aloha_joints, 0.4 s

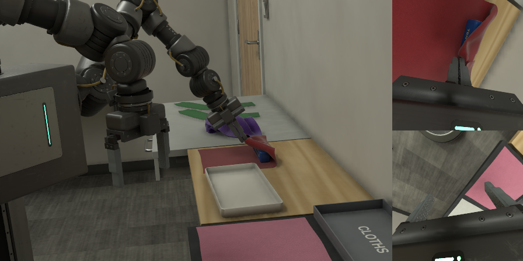R joints 140 -12 -123 93 -42 47 -159, 452 59 203, 0 0 -100, 0 100 0, 110. L joints 31 132 -84 120 -14 -8 41, 193 730 65, 36 35 -86, 63 60 50, 2. Torso joints 586. Base. Camera 1195 -619 532, -64 73 -25, 76 65 -7
[0.541, 2.301, -1.458, 2.089, -0.243, -0.137, 0.714, 0.02, 2.443, -0.205, -2.139, 1.618, -0.730, 0.813, -2.781, 1.00, 0.586, 0.000, 0.000, 0.000]

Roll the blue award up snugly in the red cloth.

[0.559, 2.221, -1.555, 2.081, -0.174, -0.218, 0.673, 0.00, 2.444, -0.204, -2.138, 1.621, -0.730, 0.812, -2.780, 1.00, 0.586, 0.000, 0.000, 0.000]
